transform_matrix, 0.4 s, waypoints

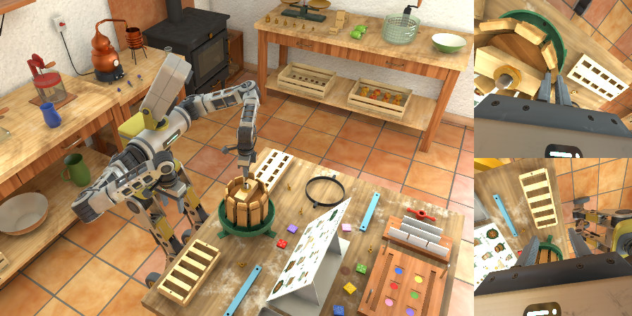R 341 -292 352, 0 0 -100, -100 0 0, 58. L 428 79 240, 0 1 -100, -31 95 1, 10. Base. Camera 1005 -924 1358, -39 63 -67, 86 50 -3
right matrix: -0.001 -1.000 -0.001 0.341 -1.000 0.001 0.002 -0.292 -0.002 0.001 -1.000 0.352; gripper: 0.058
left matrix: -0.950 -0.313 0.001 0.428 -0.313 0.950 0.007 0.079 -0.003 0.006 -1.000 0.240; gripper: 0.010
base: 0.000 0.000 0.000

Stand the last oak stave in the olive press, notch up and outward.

right matrix: -0.008 -1.000 0.000 0.341 -1.000 0.008 -0.003 -0.292 0.003 0.000 -1.000 0.352
left matrix: -0.952 -0.308 0.001 0.428 -0.308 0.951 -0.003 0.078 0.000 -0.003 -1.000 0.216; gripper: 0.000
